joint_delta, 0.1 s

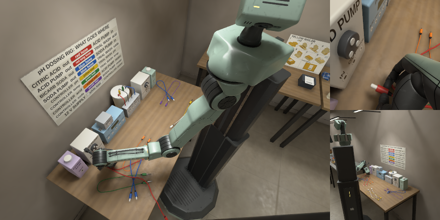R joints 23 19 78 -17 -99 141, 561 -278 907, 47 -8 -88, -85 -32 -43, 3, tips 23 40 129, 25 69 130, 8 54 76, -14 51 68. Torso joints 806. Base. Camera 521 246 1976, -38 -49 -78, -82 58 3

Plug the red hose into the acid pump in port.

R503502487499512501497t501506498i501493497m500500500r500501499 B500500500
